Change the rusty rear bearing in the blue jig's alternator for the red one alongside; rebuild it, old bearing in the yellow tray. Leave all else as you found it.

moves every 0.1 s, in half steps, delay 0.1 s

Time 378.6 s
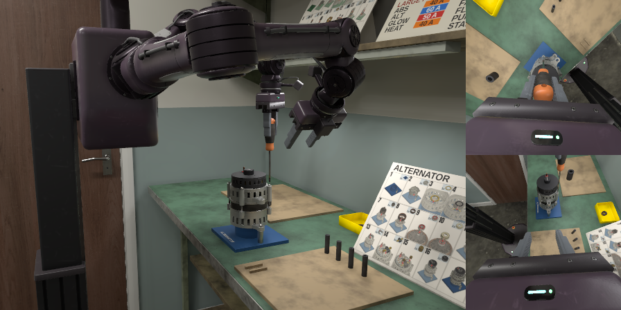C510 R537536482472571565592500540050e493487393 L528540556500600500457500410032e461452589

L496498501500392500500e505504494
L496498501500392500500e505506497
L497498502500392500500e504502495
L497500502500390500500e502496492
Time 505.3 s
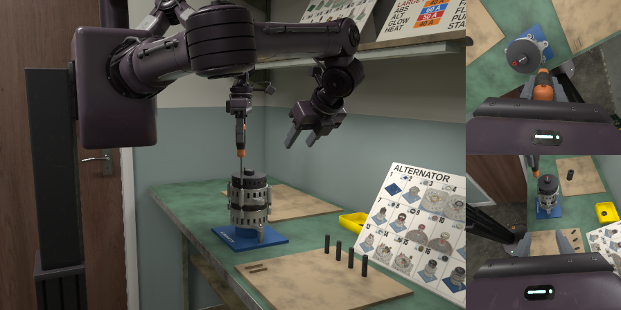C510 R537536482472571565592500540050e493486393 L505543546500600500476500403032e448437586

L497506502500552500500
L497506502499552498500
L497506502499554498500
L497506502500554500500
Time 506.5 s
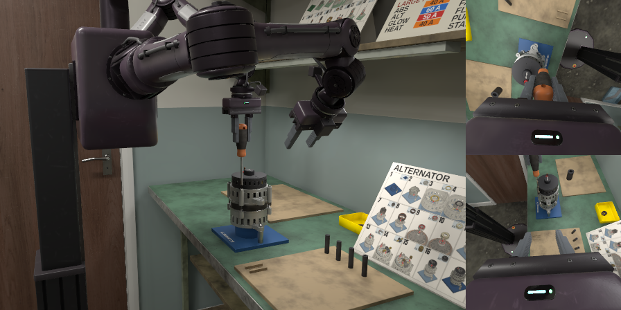C510 R537536482472571565592500540050e493487393 L505543546500600500415500447032e446434582

hold
L496492501502494499500
L496488501500488500500
L496486501499476498500
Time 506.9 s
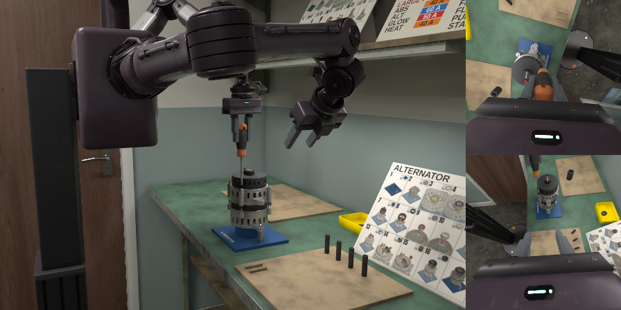C510 R537536482472571565592500540050e493487393 L505543546500600500415500447032e446434582

L496488501499462498500
L497488502500442500500
L498486501500432500500
L497480499500452500500
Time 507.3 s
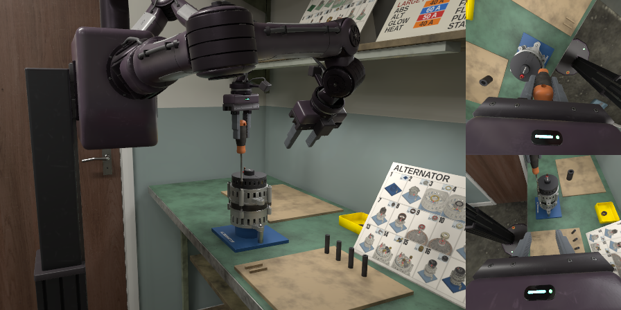C510 R537536482472571565592500540050e493487393 L505540546501600500435500424032e445435584

L496472501498480501500
L494464502494484499500
R494498502 L492458503492474498500e478494517
R487492513 L491456504487460499500e476500529
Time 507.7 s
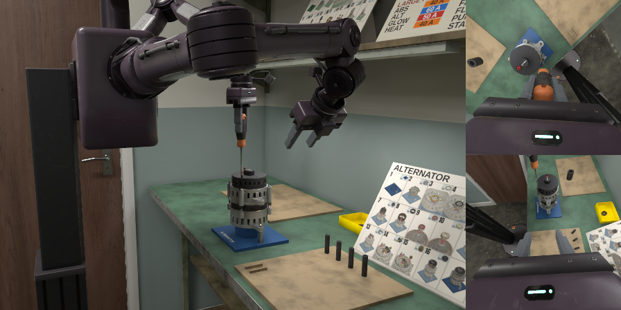C510 R537536482472571565592500540050e493487393 L505534546501600498457499410032e443435587

R482488527 L491458504481448501500e476510546
R475482541 L490468507475434503500e476524560
R467476554 L490480510473422504500
R459470567 L488490508471418508500
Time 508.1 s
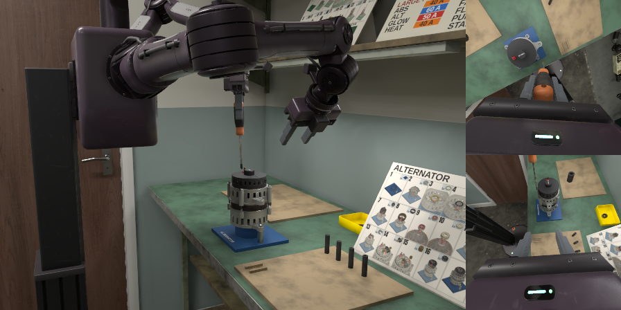C510 R534534487472571565592500540050e494486394 L504526546503599485495486401032e436437597

R451466577 L487494506468418510500
R448464579 L487496506467420513500
R448464579 L487496506465420517500e465552555
R449464581 L489496505464422522500
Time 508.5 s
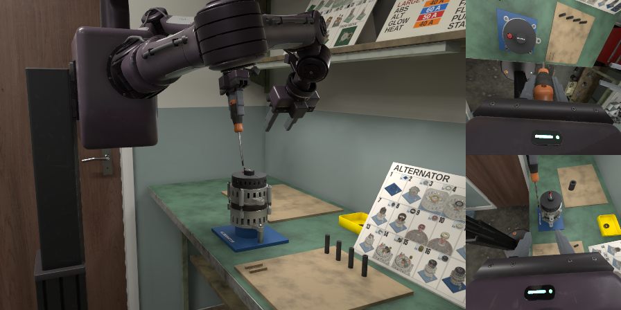C510 R525527503472571565592500540050e497483397 L502524548511594467554466423032e429448614

R449464581e532464536 L490496507464424525500
R449468581 L490496507460424527500
R449474581 L488496508459428528500
R452486579 L490496507463440528500
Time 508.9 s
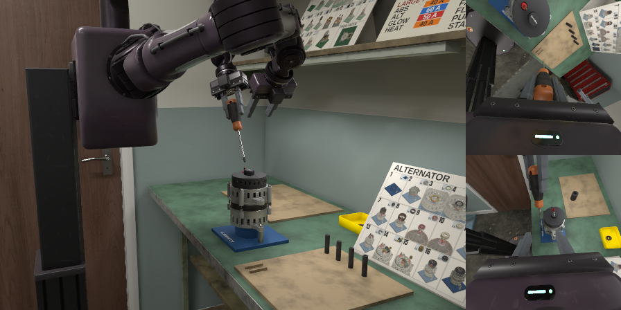C510 R514520521472571565592500540050e504476404 L500524549519585450591466478032e420461624

R456498574 L492496506468452524500e466534518
R463512566 L494498502476464519500
R467524559e531486556 L496498501485474513500
R475534549e526492552 L497498499491486508500
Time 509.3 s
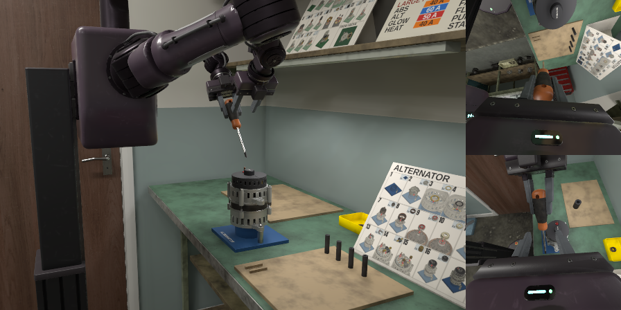C510 R505519538472571564592500540050e512471416 L499524551526575440596483521032e412469629

R481536540 L498498497497496502500
R486532529 L498498497
R489524520
R492516510
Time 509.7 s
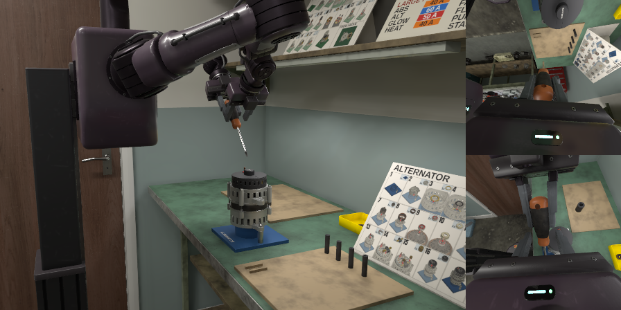C510 R500526547471571565592500540050e517470426 L499523551527574439595487527032e411471630

R493508505500500500460
R496504501500500500460
R497500499502500499460
hold
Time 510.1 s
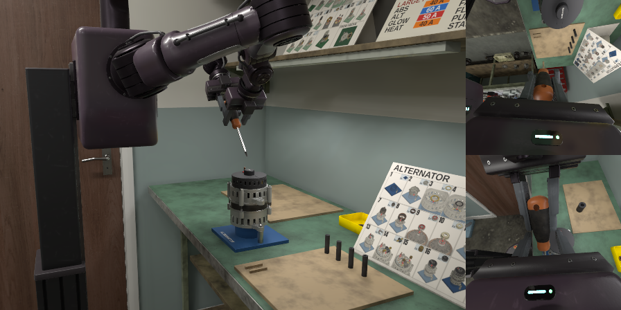C510 R499529550472571565592500540050e518471429 L499523551527574439595487527032e411471630

R499498498500500500500
R499500498500500500460
hold
hold
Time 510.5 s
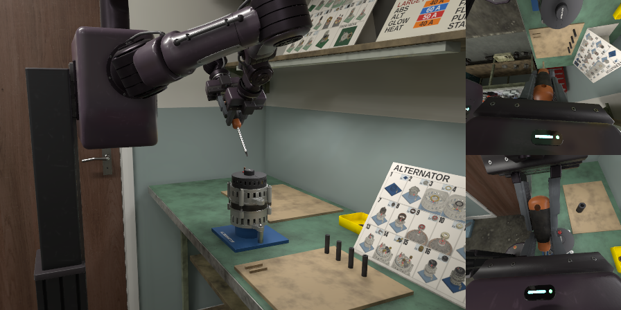C510 R499529550472571565591500540029e518471429 L499523551528574439595487527032e411471630

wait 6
L496498498500500500519
hold
hold
hold
hold
hold
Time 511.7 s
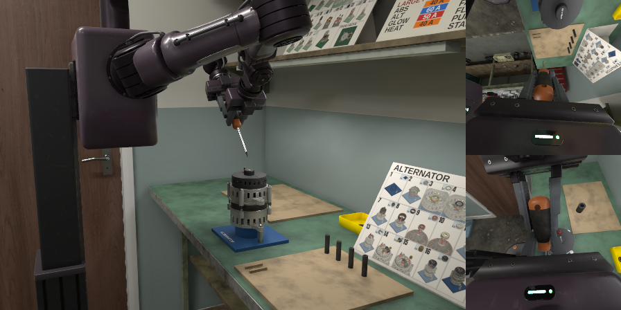C510 R499530550472571565592500540029e518471429 L499524551528574439595487527041e411471630

hold
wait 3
L497494502
L492484510
L487476521
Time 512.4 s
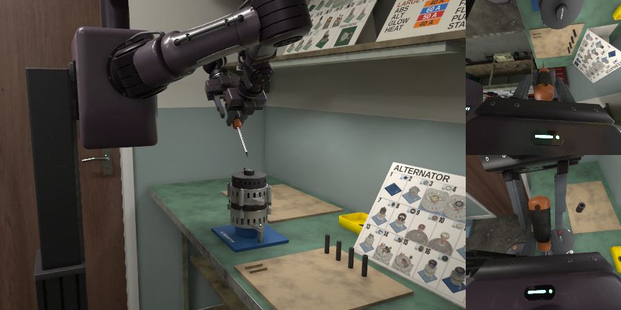C510 R499530550472571565592500540029e518471429 L498523551528574439595487527051e410471630

L482470534
R502500492499498498500 L475468549
R508504480498496494500 L469470560
R520510465498492489500 L465480570
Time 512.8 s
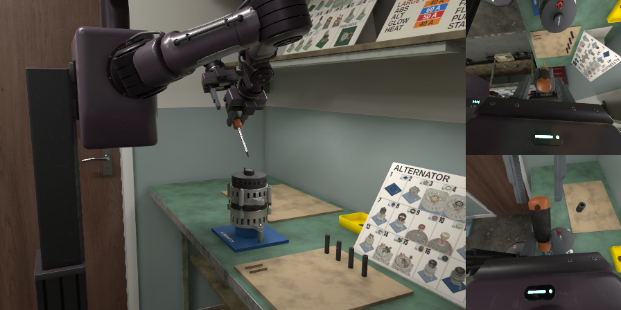C510 R500530549472571564591499541029e518471428 L494516561528574439595487528051e403473630

R528518449497486488500 L466494574
R540524434496482483500e482498466 L465510577
R549532423494480477500e478496461 L465520577
R552538416493478476500e478502461 L466524571
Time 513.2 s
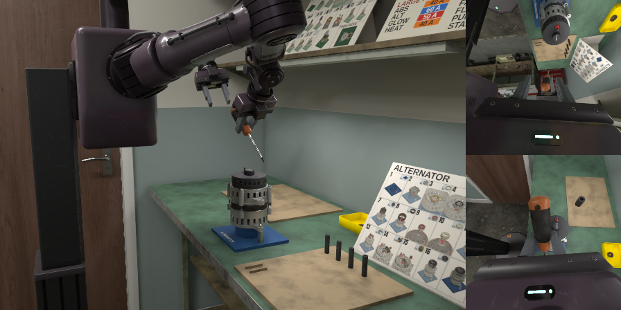C510 R508534537473576559585490551029e515471422 L487516578528574438595487528051e393479631

R551542415493476476500e481508465 L470522562
R552546416491474477500e485506471 L477518547
R552550416491474477500e487506477 L482512534
R550552417493474478500 L489508520
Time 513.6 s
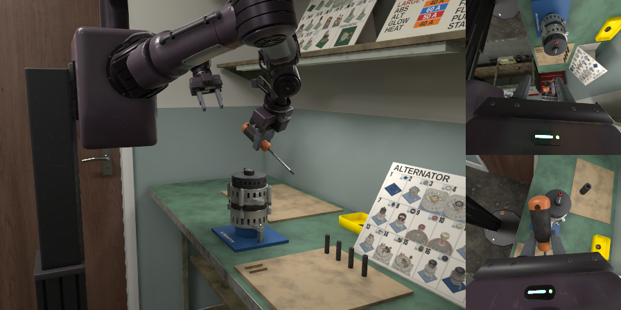C510 R519544519477583551571479567029e510473413 L481521591528574438595487528051e387484630

R550554417491472480500e495518486 L495504506
R548554418489472481500e499520491
R550554420490472482500e501524494
R550554420490472482500e501522494
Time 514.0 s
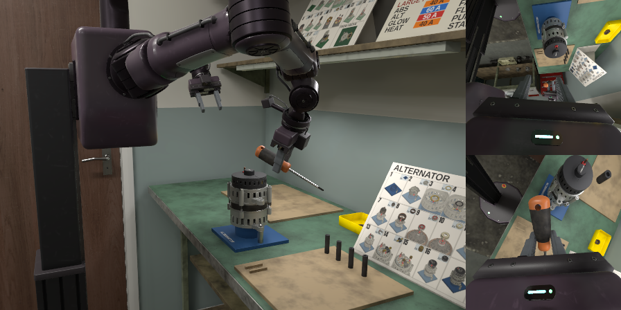C510 R530556502480589541552474581028e508477409 L480522593528574439595487527051e386484630

R549554420491472480500e501522497
R548554421489470481500e502518496
R548554421490470482500e504516502
R548554421490470482500e503520501
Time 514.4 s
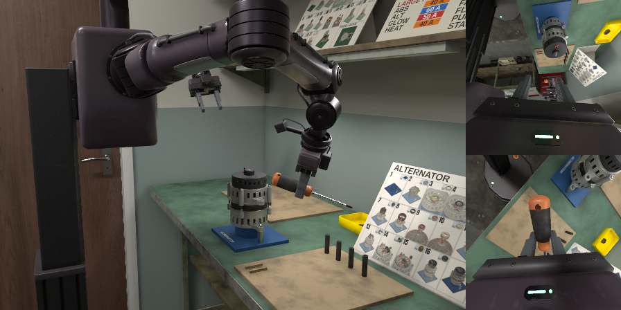C510 R540567487484594532532475591028e507482407 L480521593528574439595487527051e386484630

R548554421490472482500
R547558427490470485500e509520506
R541564433488468486500 L497498499
R532572444488468486500
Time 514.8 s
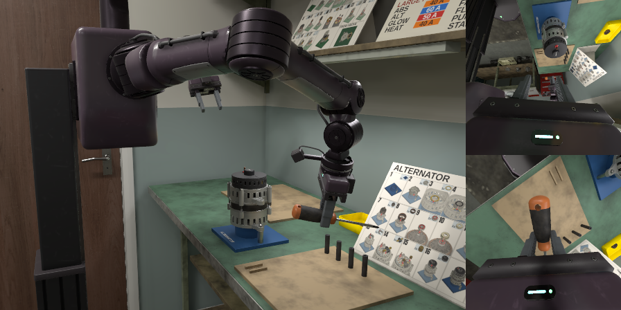C510 R552582468490597520505480598028e508486406 L480521592528574439595487527051e386484630

R527580458488470486500e520526522
R517588469487468487500e525534529
R509594482488468489500e529532538
R504590492488470489500e529532543
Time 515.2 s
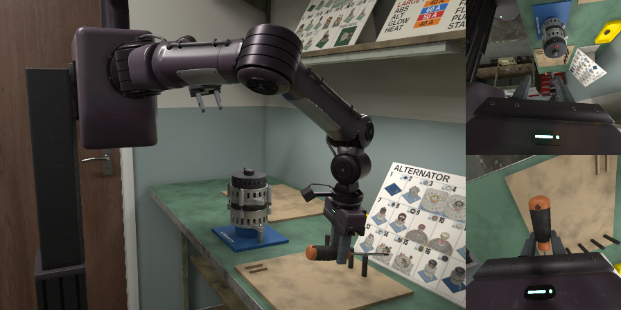C510 R558601459495599509479490597028e512491411 L480521593528574439595487527051e386484630

R501580497489476491500e523542537
R499562498493482493500
R498544497495486496500
R497528499498492497500
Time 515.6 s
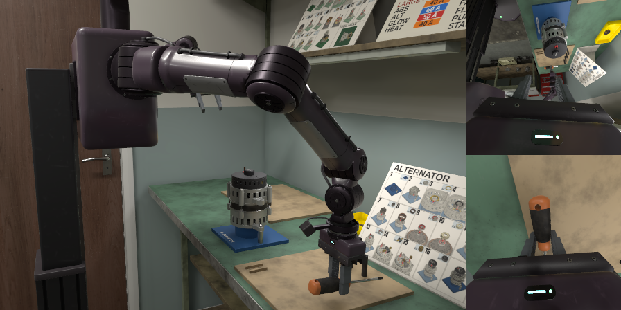C510 R559617458499600501463499593028e516499418 L480522593528574439595487527051e386485630

R497518499499496498500
R497514499
R499512498
R497508499
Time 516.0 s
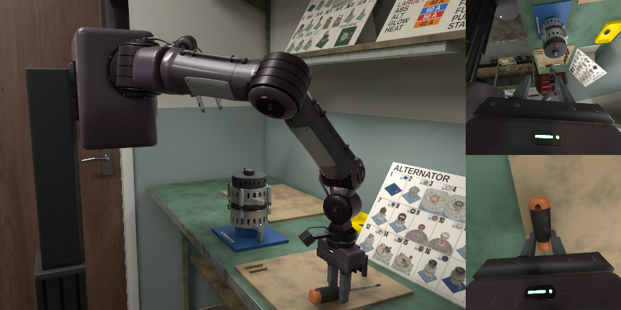C510 R559622458500600500460500592028e517501420 L480521593528574439595487527051e386485630

hold
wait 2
R499498498
hold
L498498497
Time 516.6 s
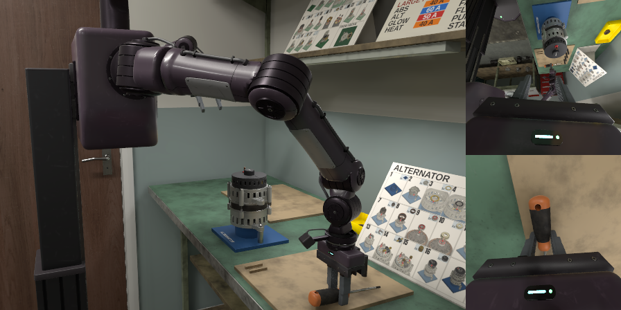C510 R559623458500600500460500592028e517502421 L480521593528574439595487527051e386484630

L499498496
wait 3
R497498499500500500520
hold
hold
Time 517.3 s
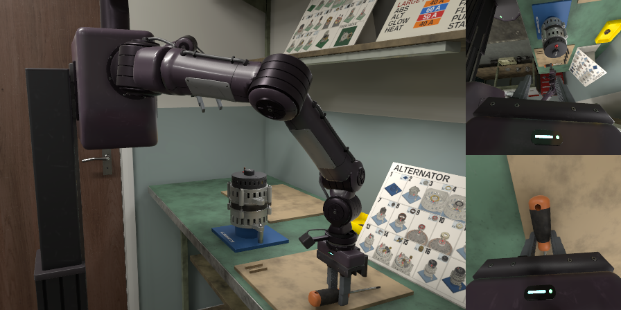C510 R559623458500600500460500592028e518502421 L481521592528574439595487527051e386484630

hold
L497498499
hold
R499492498
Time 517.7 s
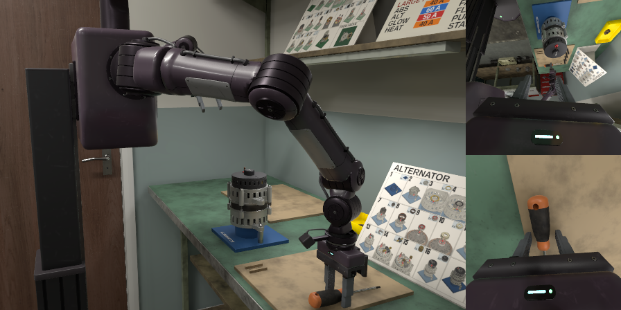C510 R559623458500600500460500592048e518502421 L481521592528574439595487527051e386484630

R499484498
R497472499
R497462499
R499446498
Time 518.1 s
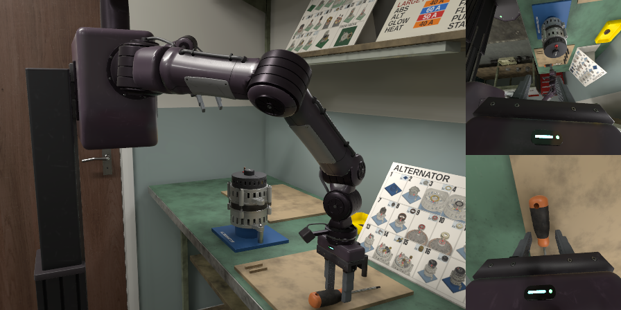C510 R559618458500600500460500592048e517501419 L481521592528574439595487527051e386484630

R496432498
R497420499500500500522
R497412499
R499404498
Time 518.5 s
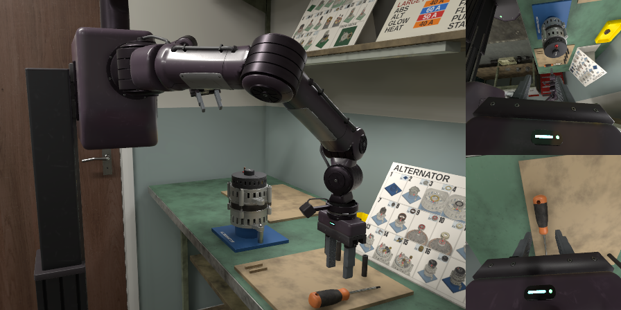C510 R558603458500600500460500592048e514495414 L481521592528574439595487527051e386484630

R500398500e488464486
R497404499e489466488
R497416499e490476490
R497434499e495482496
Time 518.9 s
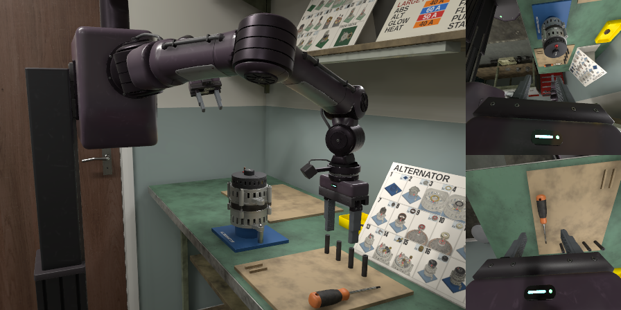C510 R558582458501600500460500592070e510487409 L481521592528574439595487527051e386484630

R497450499
R499468498
hold
hold
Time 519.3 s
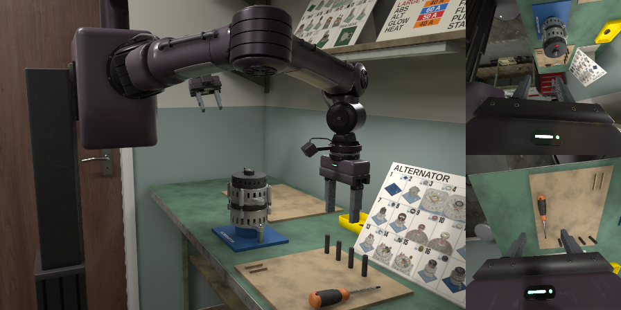C510 R558573458500600500460500592070e508485407 L481521592528574439595487527051e386484630

hold
hold
hold
R497498499
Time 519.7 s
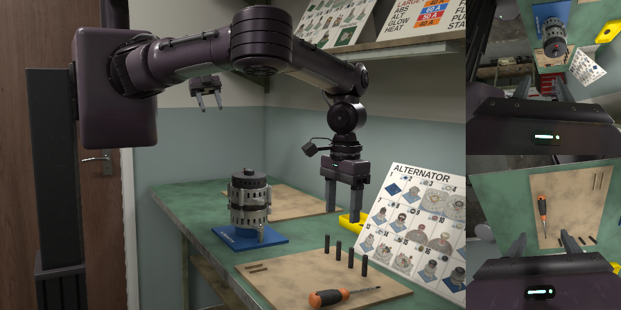C510 R559573458500600500460500592070e508485407 L481521592528574439595487527051e386484630

hold
hold
hold
hold
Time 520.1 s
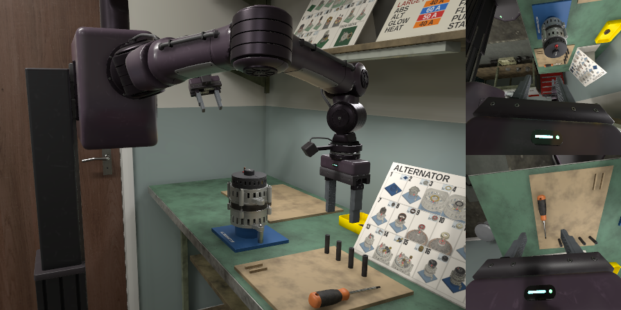C510 R558573458500600500460500592070e508485407 L481521592528574439595487527051e386484630

done
